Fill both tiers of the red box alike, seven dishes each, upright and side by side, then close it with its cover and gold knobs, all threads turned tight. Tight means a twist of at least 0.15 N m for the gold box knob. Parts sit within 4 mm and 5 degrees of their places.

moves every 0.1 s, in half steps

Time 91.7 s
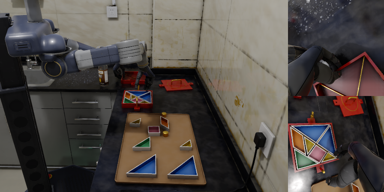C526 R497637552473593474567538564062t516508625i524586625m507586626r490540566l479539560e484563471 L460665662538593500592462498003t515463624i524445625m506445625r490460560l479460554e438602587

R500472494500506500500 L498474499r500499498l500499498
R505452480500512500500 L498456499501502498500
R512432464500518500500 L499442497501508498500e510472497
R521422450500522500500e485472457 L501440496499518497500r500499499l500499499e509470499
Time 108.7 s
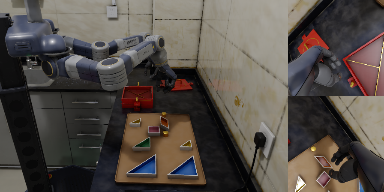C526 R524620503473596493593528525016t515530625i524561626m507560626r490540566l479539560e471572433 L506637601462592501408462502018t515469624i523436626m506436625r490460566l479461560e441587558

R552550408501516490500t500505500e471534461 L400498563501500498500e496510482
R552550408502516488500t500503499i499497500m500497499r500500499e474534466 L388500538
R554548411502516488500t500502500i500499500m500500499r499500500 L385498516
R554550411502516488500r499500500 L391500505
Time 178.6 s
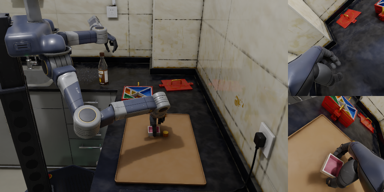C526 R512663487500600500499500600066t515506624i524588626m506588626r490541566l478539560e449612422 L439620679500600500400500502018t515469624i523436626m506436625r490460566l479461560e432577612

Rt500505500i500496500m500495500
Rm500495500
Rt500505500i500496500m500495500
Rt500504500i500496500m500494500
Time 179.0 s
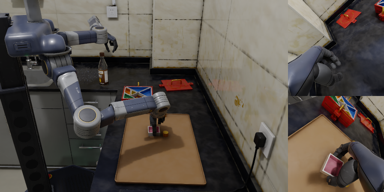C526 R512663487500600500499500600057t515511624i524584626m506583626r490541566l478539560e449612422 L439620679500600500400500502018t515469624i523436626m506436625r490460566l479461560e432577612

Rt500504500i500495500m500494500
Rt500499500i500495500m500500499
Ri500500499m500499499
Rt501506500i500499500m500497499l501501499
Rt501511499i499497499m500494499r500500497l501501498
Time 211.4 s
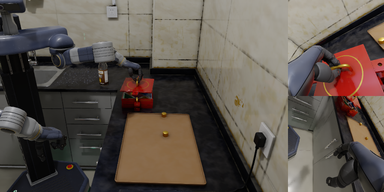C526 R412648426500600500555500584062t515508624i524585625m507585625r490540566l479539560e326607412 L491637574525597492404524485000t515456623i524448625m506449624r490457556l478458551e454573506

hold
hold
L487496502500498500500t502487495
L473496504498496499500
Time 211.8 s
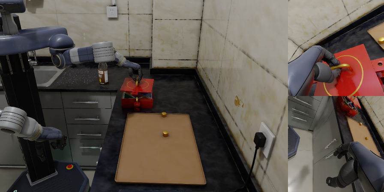C526 R412648426500600500555500584062t515508624i524585625m507585625r490540566l479539560e326607412 L490637574525597492404523485000t515456622i524448625m506449624r490457556l478458551e454573506

L458496507498496499500
L444498510498494499500e505492510
L437498510497494501500e507490517
L435498510497494501500m500505497e511496518
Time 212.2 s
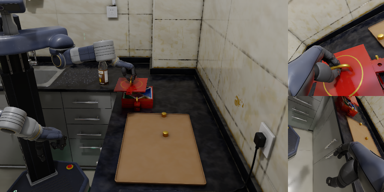C526 R412648426500600500555500584062t515508624i524585625m507585625r490540566l479539560e326607412 L480637576525596492405523481000t515456623i524448625m506449624r490457556l478458551e455572509

L436498508497494501500e512498521
L441500507497494501500t503487494e514498526
L456502506498494499500
L471504505m499505498
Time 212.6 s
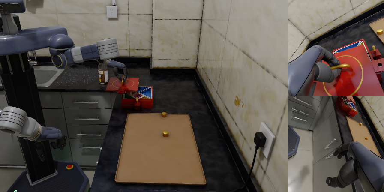C526 R412647426500600500555500584062t515508624i524585625m507585625r490540566l479539560e326607412 L468637577525596492406523476000t516456622i524448625m506449623r490457556l478458551e459572515

L484502503t502486494
L493500502
hold
hold
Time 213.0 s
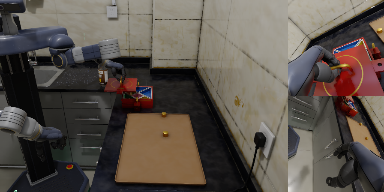C526 R412648426500600500555500584062t515508624i524585625m507585625r490540566l479539560e326607412 L466638578525596492406523475000t516456622i524448625m506450624r490457556l478458551e460572516

L504498499
L515498499
L529498495498500499500
L538498494
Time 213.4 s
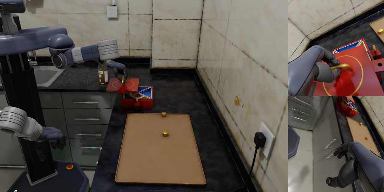C526 R412648426500600500555500584062t515508624i524585625m507585625r490540566l479539560e326607412 L470638577525596491406523475000t516456622i524448625m506450624r490457556l478458551e458572513

L544498494e477494467
L551498494e476494464
L554498491e477496469
L552500490498498499500
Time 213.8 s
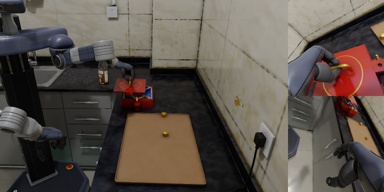C526 R412648426500600500555500584062t515508624i524585625m507585625r490540566l479539560e326607412 L481638575525596491406522475000t516456622i524448625m506450624r490457556l478458551e454571507

L547502493
L540504495500500500500
L525506496
L509510499
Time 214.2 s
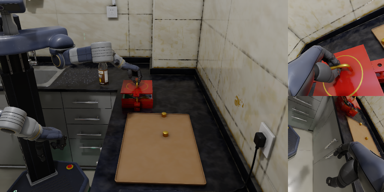C526 R412648426500600500555500584062t515508624i524585625m507585625r490540566l479539560e326607412 L490640573525596490406522475000t516456622i524448625m506450624r490457556l478458551e453573504

L500506500
L497500501
hold
hold
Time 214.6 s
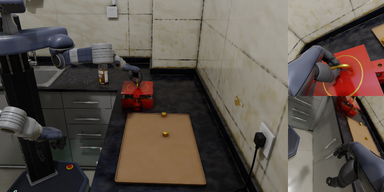C526 R412648426500600500555500584062t515508624i524585625m507585625r490540566l479539560e326607412 L491641573525596490406522475000t516456622i524448625m506450624r490457556l478458551e453574504

L497498501499500497500
L497498501497500497500
L497502501496500499500
L497506501
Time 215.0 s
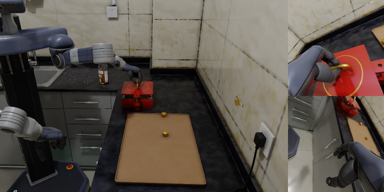C526 R412648426500600500555500584062t515508624i524585625m507585625r490540566l479539560e326607412 L491641573526596489406523474000t516456622i524448625m506450624r490457556l478458551e454574505

L497508501
L497506501e500500500
hold
hold
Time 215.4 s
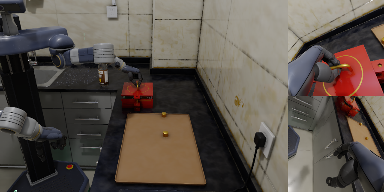C526 R412648426500600500555500584062t515508624i524585625m507585625r490540566l479539560e326607412 L491643574526596489406523474000t516456622i524448625m506450624r490457556l478458551e454575506

L496498501
hold
hold
L497504501
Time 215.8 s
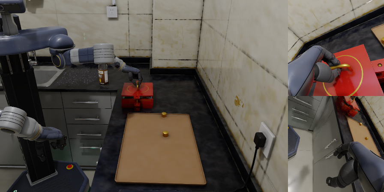C526 R412648426500600500555500584062t515508624i524585625m507585625r490540566l479539560e326607412 L491643573526596489406523474000t516456622i524448625m506450624r490457556l478458551e454575506

L497510501501500503500
L498512499
L498512499
L497510501
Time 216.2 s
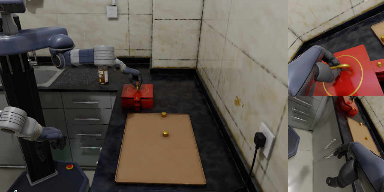C526 R412648426500600500555500584062t515508624i524585625m507585625r490540566l479539560e326607412 L491646573525596489406522474000t516456622i524448625m506450624r490457556l478458551e455577506

L497506501
hold
L497498501
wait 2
L497498501t501493498i499504499m500502499
Lt500501500i500501500m500501500
Lt500504500i500496500m500496500r500501501l500501501
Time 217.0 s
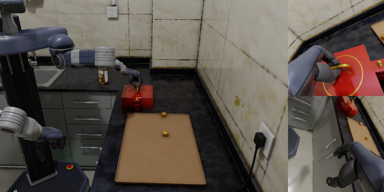C526 R412648426500600500555500584062t515508624i524585625m507585625r490540566l479539560e326607412 L491648574525596489406522474000t516457623i524448625m506449624r490457556l478458551e455578506

Lt500514501i501490501m500486501r500500503l500500503
Lt499514501i501488500m500486501r500501504l500501503
Li500489500m500489501r500503504l501502506
Lt500505501i499494500r500502505
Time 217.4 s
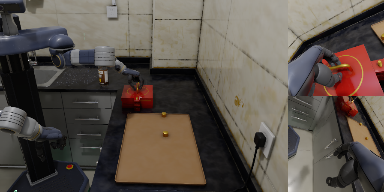C526 R412648426500600500555500584062t515508624i524585625m507585625r490540566l479539560e326607412 L491648574525596489406522474020t515470624i525436625m506435625r490459560l478460555e455578506

Lr500501505l500500503
Lt500502500l500500502
Lt500501500r500500502
L497492501r500500501
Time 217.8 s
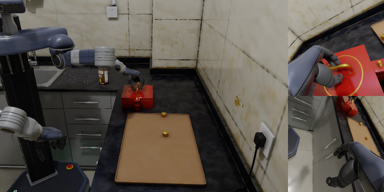C526 R412648426500600500555500584062t515508624i524585625m507585625r490540566l479539560e326607412 L491648574525596489406522474024t515473624i524433626m506434625r490460565l478461559e455578506

L497482501r500500501
L497472501e491478495
L498468499e487472494
L497468501e488476492
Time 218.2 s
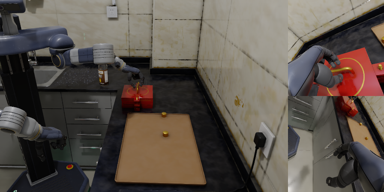C526 R412648426500600500555500584062t515508624i524585625m507585625r490540566l479539560e326607412 L491642574525596489406522474025t515473624i524433626m506434625r490460566l478461559e454574505

L497476501e491486495
L498486499e493490496
hold
hold
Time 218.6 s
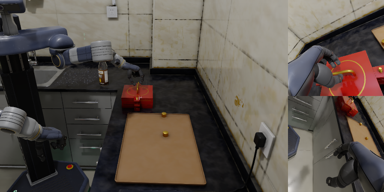C526 R412648426500600500555500584062t515508624i524585625m507585625r490540566l479539560e326607412 L491639573525596489406522474025t515473624i524433626m506434625r490460566l478461559e453572505

L497498501
hold
L501488496t500508500i500492500m500491500
L508472488501498503500
L526466467502496507500
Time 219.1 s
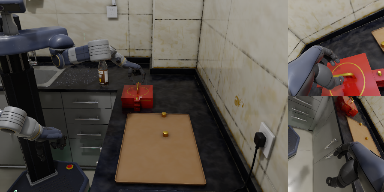C526 R412647426500600500555500584062t515508624i524585625m507585625r490540566l479539560e326607412 L492636572524597490406520473039t515480624i524426626m506426625r490460566l478461559e450570503

L548468438503496510500e433512422
L564476416505496510500
L573488404505496510500
L575496403505496510500e441512455
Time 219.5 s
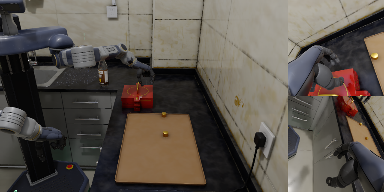C526 R412648426500600500555500584062t515508624i524585625m507585625r490540566l479539560e326607412 L507632553516599494405513471041t515481624i524425626m506425625r490460566l478461559e436573488

L576504406504494512500e460516469
L574518407504494512500e481530481
L571536410505494510500e496548486
L560558423503494510500e507558492
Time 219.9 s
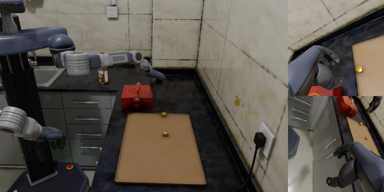C526 R412647426500600500555500584062t515508624i524585625m507585625r490540566l479539560e326607412 L522638532507600498405506468041t515481624i524425626m506425625r490460566l478461559e431579483

L545580443502496511500e515564499
L528580467501496509500e518558504
L511564485501496504500e511540504
L501538498501498503500e504524501
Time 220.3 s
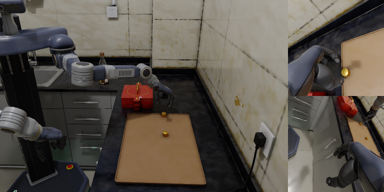C526 R412648426500600500555500584062t515508624i524585625m507585625r490540566l479539560e326607412 L528654526500600500406500465041t515481624i524425626m506425625r490460566l478461559e434590484

L497514501e502514501
hold
hold
hold
L497516501
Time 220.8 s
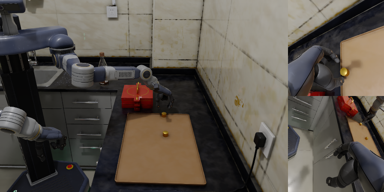C526 R412648426500600500555500584062t515508624i524585625m507585625r490540566l479539560e326607412 L528654526500600500406500465041t515481624i524425626m506425625r490460566l478461559e434591484

L497534501
L497538501
L499532502
L497524501
